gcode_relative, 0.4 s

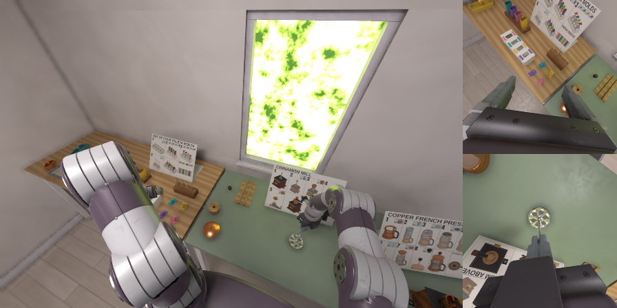R 531 -161 1033, 0 0 -100, -59 81 0, 5. L 294 532 1263, 46 41 -79, 65 -76 -2, 94. Base. Camera 21 33 1869, 71 28 -65, 37 -93 0

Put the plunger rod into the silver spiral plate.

T1 G91 G1 X-0.3 Y0.1 Z0.7 A0.4 B0.0 C18.3 S14.9
